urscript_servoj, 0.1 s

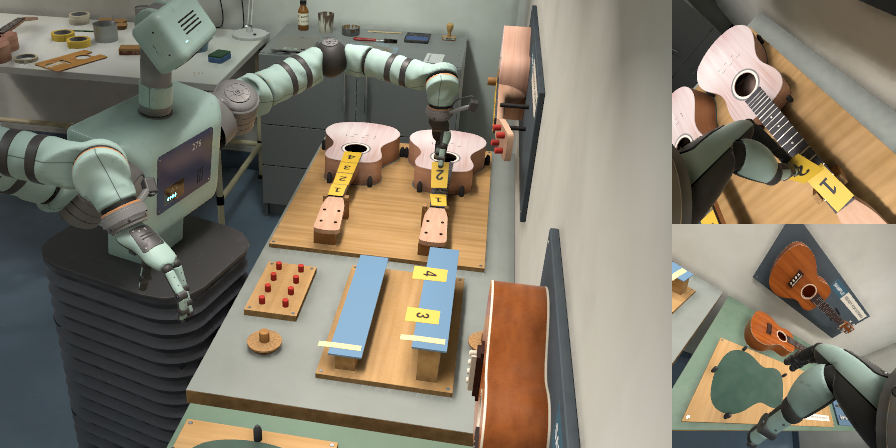R joints 55 136 -39 123 124 -62 54, 382 -433 287, 0 0 -100, 97 -25 0, 81, tips 13 -10 103, 18 89 104, 3 90 105. L joints 74 94 -69 80 -111 104 -100, 484 505 138, 19 -56 -81, 26 -76 59, 0, tips 13 -33 105, 14 -43 105, 6 -37 59. Torso joints 236. Base. Camera 1005 -1164 934, -38 79 -49, 90 44 2
servoj([0.9542, 2.3691, -0.6868, 2.1540, 2.1567, -1.0818, 0.9499]) # right
rq_move(0) # right
set_thumb([0.013, -0.010, 0.103]) # right
set_index([0.018, 0.089, 0.104]) # right
set_middle([0.003, 0.090, 0.105]) # right
servoj([1.2846, 1.6369, -1.2045, 1.3987, -1.9411, 1.8073, -1.7387]) # left
rq_move(255) # left
set_thumb([0.013, -0.033, 0.105]) # left
set_index([0.014, -0.043, 0.105]) # left
set_middle([0.006, -0.037, 0.059]) # left
set_torso([0.236])
set_base([0.000, 0.000, 0.0000])

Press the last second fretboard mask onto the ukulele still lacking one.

servoj([1.2795, 1.6341, -1.2168, 1.3745, -1.9519, 1.7984, -1.8124]) # left
set_thumb([0.013, -0.036, 0.104]) # left
set_index([0.014, -0.044, 0.105]) # left
set_middle([0.005, -0.037, 0.059]) # left
